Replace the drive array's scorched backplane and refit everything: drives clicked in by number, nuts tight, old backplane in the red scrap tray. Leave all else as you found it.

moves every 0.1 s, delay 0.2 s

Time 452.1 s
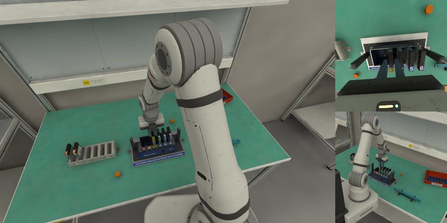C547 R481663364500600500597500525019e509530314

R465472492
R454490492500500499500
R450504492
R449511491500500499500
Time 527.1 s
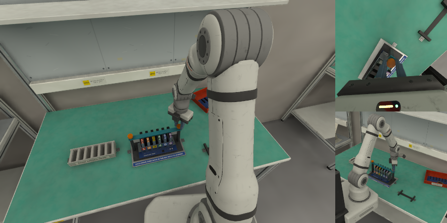C547 R514659372500600500574500432023e525527314

R500498500500555499500
R500498500500556500500
R500497500500556500500
R500497500500556499500
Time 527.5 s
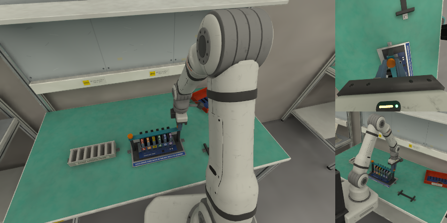C547 R514659371501600500499500400023e525527314

R500497500500556499500
R500496500500552500500
R500496500500532500500
hold
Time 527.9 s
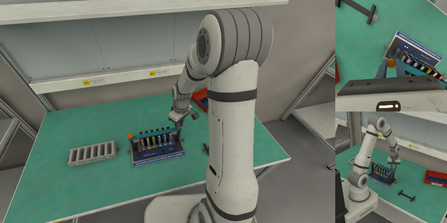C547 R514659371501600500425500434023e525527314

R500496500500502500500
hold
hold
R500496500500500500510
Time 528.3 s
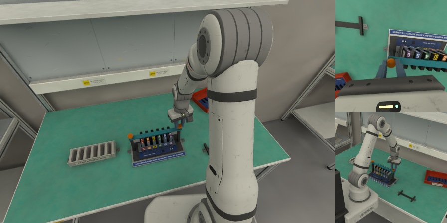C547 R514659371500600500409500458023e525527314

R500496500500500500506
hold
hold
R500501500499496500500
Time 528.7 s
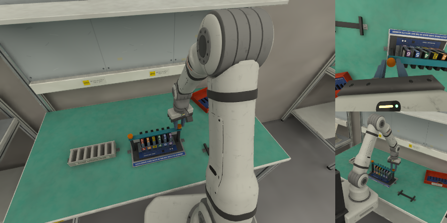C547 R514658372500600500409500458029e526527314

R500501500499477500500
R500501499500456500500
R500500499500446500500
R500500500500444500500
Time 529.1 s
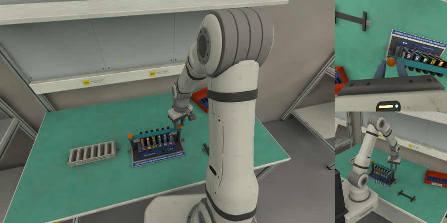C547 R514658372501600499422500438029e526527314

R500500500500444500500
R500501499499445500500
R500500499499445500500
R500500500500444501500
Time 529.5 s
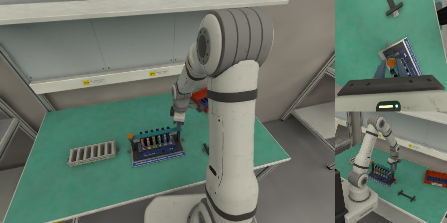C547 R514658372501600500494500400029e525527314

R501500500500444501500
R501500500500445500500
R500500500500445500500
R499500500499444500500
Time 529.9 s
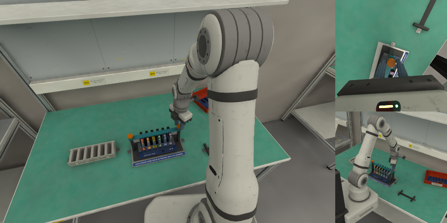C547 R515658372501600500570499428029e525527314

R500500500499444500500
R500500500500444500500
R500500500500445500500
R500500500500445500500
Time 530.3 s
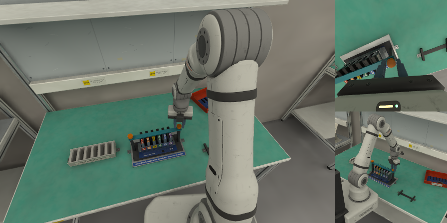C547 R514659372501600499600499504029e525527314

R500501500499444500500
R500501500499444500500
R500500500500444501500
R500499500500445501500
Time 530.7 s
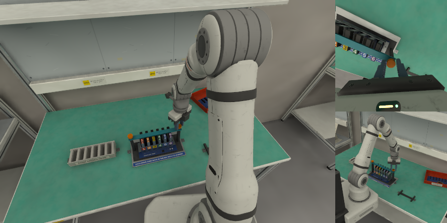C547 R514659372501600499564500577029e525527315

R501500499500445500500
R500500500500444500500
R500500500500444500500
R500500500500445500500
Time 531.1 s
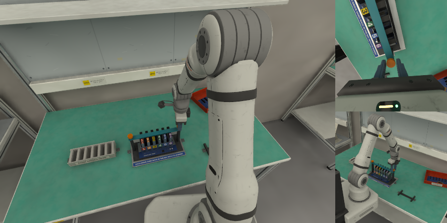C547 R515659372501600500486501599029e525527315

R500500500499445500500
R500500500499444500500
R500500500500444501500
R500500499500448501471
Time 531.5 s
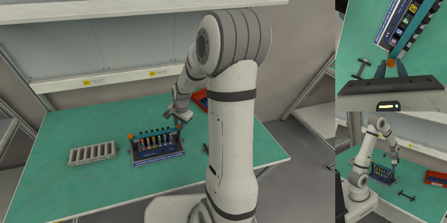C547 R514659372501600499412502547029e525527315

R500500499500468500500
R500500500500488500500
hold
R500500500500504500500
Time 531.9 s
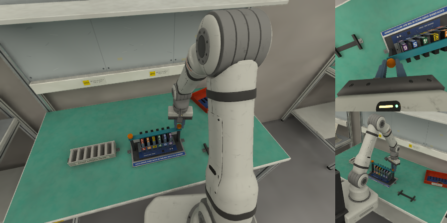C547 R514659372501600499400501500023e525527315

R500500500500524500500
R500500500500545500500
R500500500500554500500
R500500500500555499500
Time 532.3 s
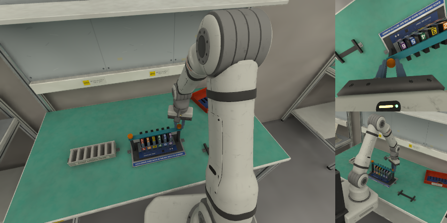C547 R514659372501600499403501523023e525527315

R500500500500555499500
R500500500501556499500
R500500500500556499500
R500500500500556499500
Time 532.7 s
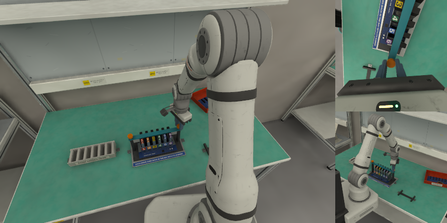C547 R514659372500600499451501587023e525527315

R500500500500555499500
R500500500500555499500
R500500500500556498500
R500500501500556498500
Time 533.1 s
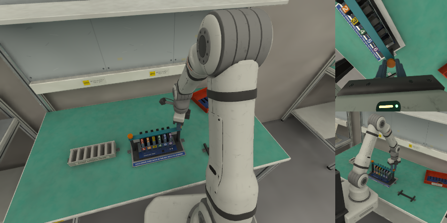C547 R514659372500600500532501595023e526527315

R500500501500555499500
R500501501500555499500
R500501501500556499500
R500501501500556499500
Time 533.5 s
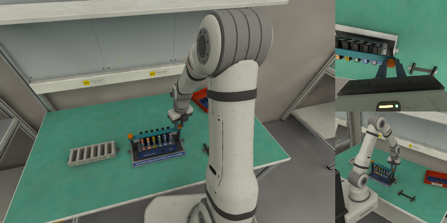C547 R514659372500600500592500540023e526527315

R500501501500555499500
R500501501499555499500
R500501501499556499500
R500501500499556499500
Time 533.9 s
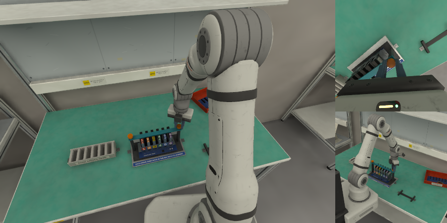C547 R514659372500600500591500459023e526527315

R500501500499556499500
R500501500499555499500
R500501500499555499500
R500501500499556499500
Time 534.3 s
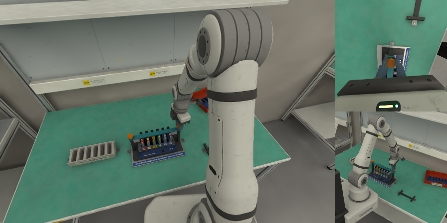C547 R514659372500600500530500405023e525527315

R500501500499556499500
R500501500499555500500
R500501500499555500500
R500501500499552500500
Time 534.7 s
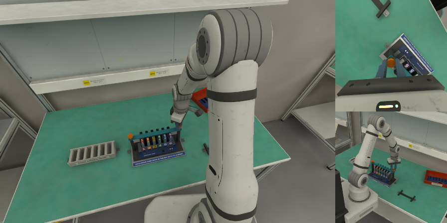C547 R514659372501600500449501414023e525527315

R500501500499533500500
R500501500499512500500
hold
hold
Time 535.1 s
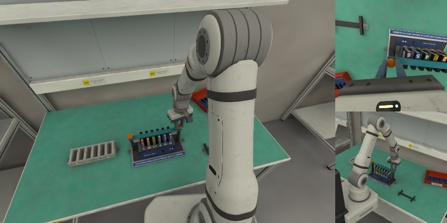C547 R514659372501600500409501458023e525527315

R500501500499499500510
R500501500499499500506
hold
hold
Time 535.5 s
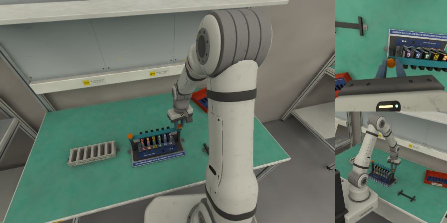C547 R514659372501600500409501458027e525527315

R500499500500496500500
R500499500500477500500
R500500500500456500500
R500500500500446500500
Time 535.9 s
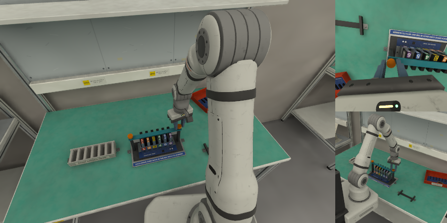C547 R514659372501600500412501452029e525527315

R500500500499444500500
R500500500499444501500
R500500500500445501500
R500499500500445500500
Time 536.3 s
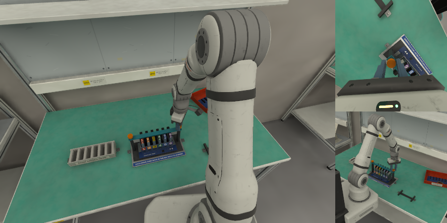C547 R514660372501600499473500404029e525528315

R500499500500444500500
R500500500499444500500
R501500500499445500500
R500500500500445501500
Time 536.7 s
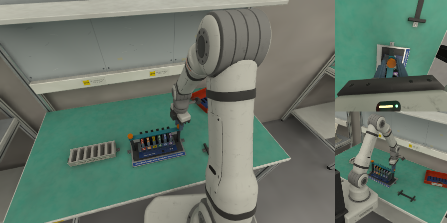C547 R514659372501600500553499415029e525527315

R500500499500444501500
R500500499500444500500
R500500500500444500500
R500500500499445500500
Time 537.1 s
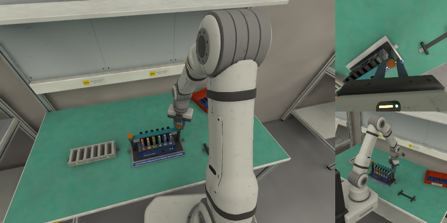C547 R515660372501600500599499483029e525527315

R500500500499445500500
R500500500500444500500
R500499500500444500500
R500499500500445500500
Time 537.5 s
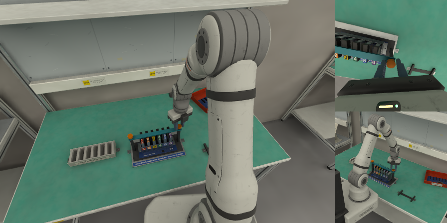C547 R514660372501600499579500561029e525528315

R500500500500445501500
R500500500499444501500
R500500500500444500500
R500500500500444500500
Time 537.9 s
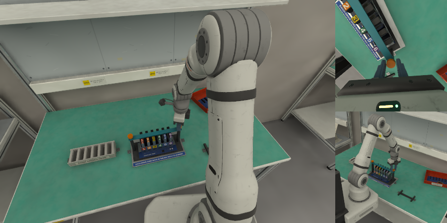C547 R514660372500600499507500600029e525527315

R500500499500444500500
R500500500500445500500
R500499500500445500500
R500499500499444500500
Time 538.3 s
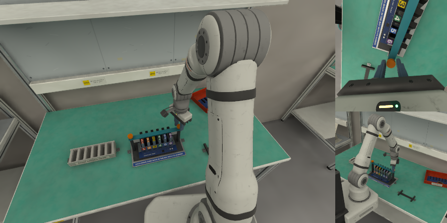C547 R514660372501600500431501572029e525528315

R500500500499448501471
R500500500500468501500
R500500500500489500500
R500500500500498500500
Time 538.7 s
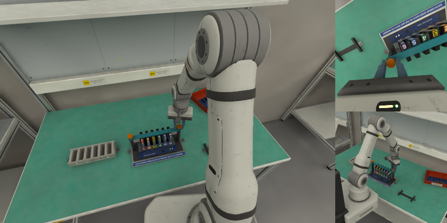C547 R514660372501600499400501501023e525528315

R500500500501504500500
R500500500500523500500
R500500500500544500500
R500500500501554499500
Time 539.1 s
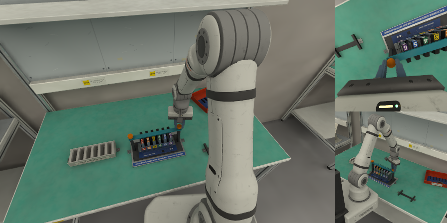C547 R514660372501600499400501506023e525528315

R500500500501556499500
R500500500500556499500
R500500500500555499500
R499500500500555499500
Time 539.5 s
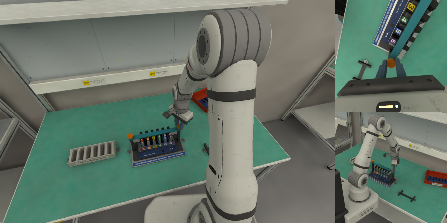C547 R514660372500600499434500576023e525528315

R499500500500556498500
R499500500500556498500
R499500500500555499500
R499500501500555499500
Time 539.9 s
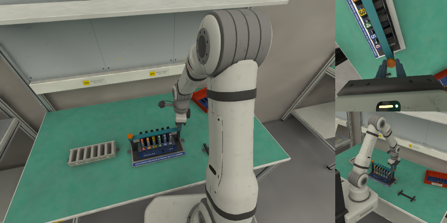C547 R514660372500600500512500599023e525527315

R499500501500556499500
R499500501500556499500
R500500501500555499500
R500500501500555499500
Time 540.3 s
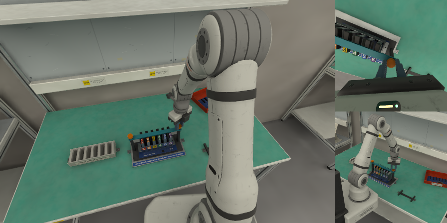C547 R514660372500600500582500558023e525527315

R500500501500556499500
R500500501500556499500
R500500501499555499500
R500500501499555499500
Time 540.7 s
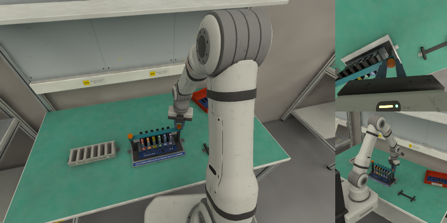C547 R514660372500600500598500478023e525527315

R501500501499556499500
R501500501499556499500
R501500501499556499500
R501500501499555499500
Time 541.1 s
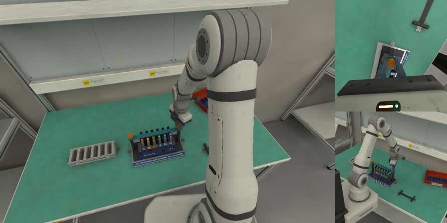C547 R514660372500600500549500413023e526527315

R501500501499555499500
R501500500499556499500
R501500500499556499500
R501500500499555499500
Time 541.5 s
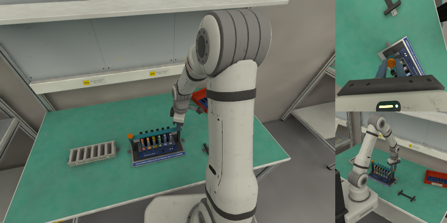C547 R514660372500600500468500405023e525527315

R501500500499552499500
R501500500499533500500
hold
hold
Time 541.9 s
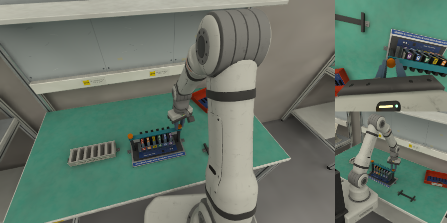C547 R514660372501600500411501454023e525527315

hold
R500500500499500500510
R500500500499500500506
hold
hold
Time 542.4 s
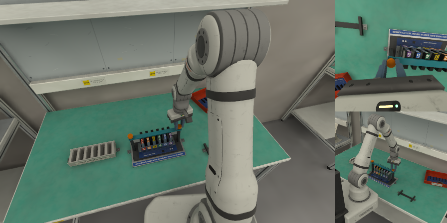C547 R514660372501600500409501459024e525527315

R500500499500487500500
R500500499500465500500
R500500500499450501500
R500500500499445501500
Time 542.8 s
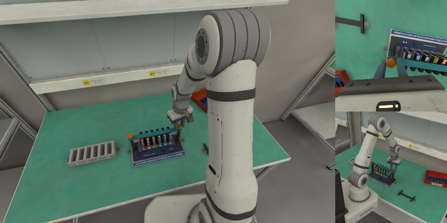C547 R514660372501600500416501445029e525528315

R500500500500444500500
R500499500500444500500
R500499500500444500500
R501500500500444501500
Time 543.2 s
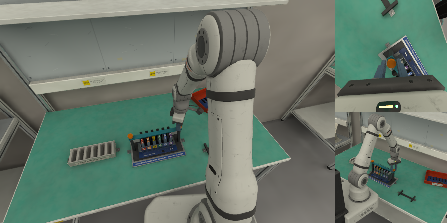C547 R514660372501600500483500401029e525528315

R500500500499445501500
R500500500499445500500
R500500500500444500500
R500500500500444500500
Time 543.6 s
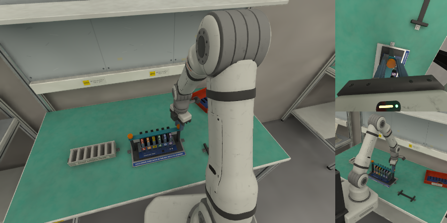C547 R514660372501600499562499421029e525528315

R500500500500445500500
R500500500500445500500
R500500499499444500500
R500499499499444500500
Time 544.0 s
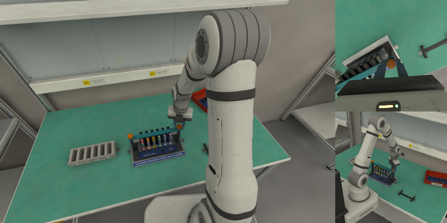C547 R514660372501600500600499493029e525528315

R500500500500444501500
R500500500500445501500
R500500500500445500500
R500499500500444500500
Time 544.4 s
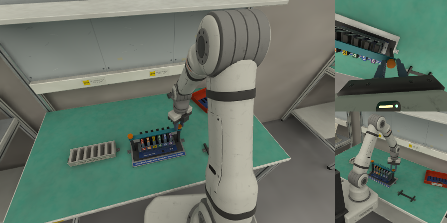C547 R514660372500600500572500570029e525528315

R500500500500444500500
R500500500500445500500
R500500500499445500500
R500499500499444500500
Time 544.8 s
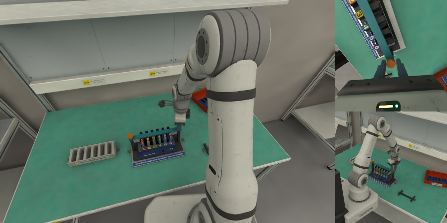C547 R514660372501600500497500600029e525528315

R500500500500444500500
R500500500500444501500
R500500500500444501500
R500500500500445500500
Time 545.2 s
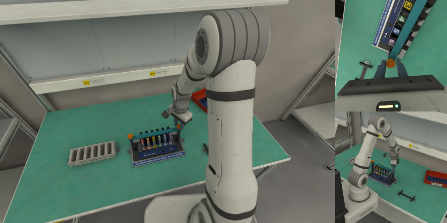C547 R514660372501600499424501564029e525528315

R500499500500457500471
R500499500500479500500
hold
hold
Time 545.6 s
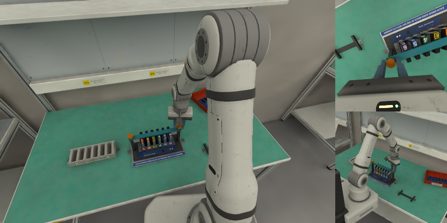C547 R514660372501600499400501501029e525528315

hold
hold
R500500499500512500500
R500500499500535500500
R500500499500550500500
